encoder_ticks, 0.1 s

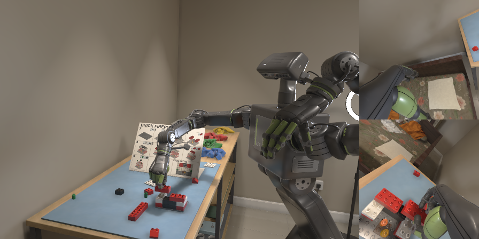R joints 75 55 -89 102 92 -46 -22, 473 -170 900, 0 -1 -100, 44 90 -1, 7, tips 18 31 107, 18 62 108, 6 44 67, -10 41 59, -21 40 54. L joints 59 119 -19 123 115 -81 20, 277 403 1227, 0 0 -100, -100 0 0, 96, tips 15 12 123, 21 -106 124, 4 -106 125, -13 -107 122, -28 -104 102. Torso joints 438. Base. Camera 677 973 1410, -23 -96 -18, -97 23 3
2904,2678,1036,3210,3098,1520,1795,7,18,31,107,18,62,108,6,44,67,-10,41,59,-21,40,54,2718,3397,1833,3443,3360,1132,2279,96,15,12,123,21,-106,124,4,-106,125,-13,-107,122,-28,-104,102,438,0,0,2048

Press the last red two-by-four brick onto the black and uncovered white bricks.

2902,2674,1037,3209,3099,1522,1797,4,18,33,106,18,59,107,6,44,68,-10,41,59,-21,40,54,2718,3397,1833,3443,3360,1131,2280,96,15,12,123,21,-106,124,4,-106,125,-13,-107,122,-28,-104,102,438,0,0,2048
